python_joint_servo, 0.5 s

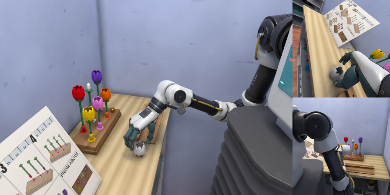R joints -7 15 124 32 -73 -21, 403 -208 55, 12 7 -99, 84 52 14, 59, tips 15 10 124, 24 84 125, 6 84 125, -10 40 66, -21 39 60. Torso joints 418. Base. Camera 413 431 597, -4 -88 -48, -100 3 3
arm.servo_j([-0.128, 0.256, 2.158, 0.566, -1.272, -0.374])
arm.gripper.move(0.059)
arm.move_thumb(0.015, 0.010, 0.124)
arm.move_index(0.024, 0.084, 0.125)
arm.move_middle(0.006, 0.084, 0.125)
arm.move_ring(-0.010, 0.040, 0.066)
arm.move_little(-0.021, 0.039, 0.060)
torso.move(0.418)
base.move(0.000, 0.000, 0.000)

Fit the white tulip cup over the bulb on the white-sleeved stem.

arm.servo_j([-0.139, 0.240, 2.109, 0.562, -1.225, -0.414])
arm.gripper.move(0.057)
arm.move_thumb(0.015, 0.011, 0.124)
arm.move_index(0.024, 0.083, 0.125)
arm.move_middle(0.006, 0.083, 0.125)
arm.move_ring(-0.009, 0.040, 0.066)
